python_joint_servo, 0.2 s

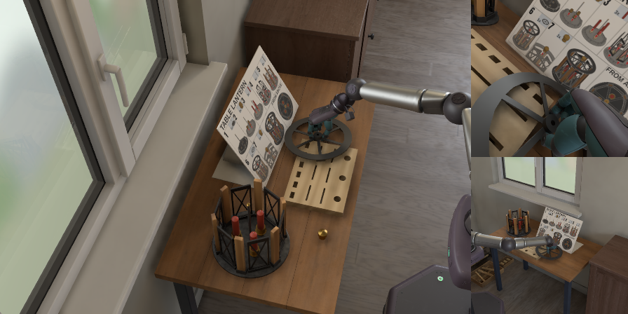R joints 70 89 70 53 -42 49 -47, 611 -366 24, 0 15 -99, 97 23 4, 9, tips 14 30 124, 15 63 125, 7 45 62, -10 43 56, -22 41 51. Torso joints 593. Base. Camera 410 1055 1631, 22 -60 -77, -96 -28 -5
arm.servo_j([1.217, 1.553, 1.226, 0.924, -0.730, 0.853, -0.819])
arm.gripper.move(0.009)
arm.move_thumb(0.014, 0.030, 0.124)
arm.move_index(0.015, 0.063, 0.125)
arm.move_middle(0.007, 0.045, 0.062)
arm.move_ring(-0.010, 0.043, 0.056)
arm.move_little(-0.022, 0.041, 0.051)
torso.move(0.593)
base.move(0.000, 0.000, 0.000)

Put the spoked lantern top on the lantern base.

arm.servo_j([1.218, 1.547, 1.227, 0.926, -0.729, 0.856, -0.816])
arm.gripper.move(0.000)
arm.move_thumb(0.016, 0.050, 0.117)
arm.move_index(0.019, 0.041, 0.117)
arm.move_little(-0.021, 0.041, 0.051)
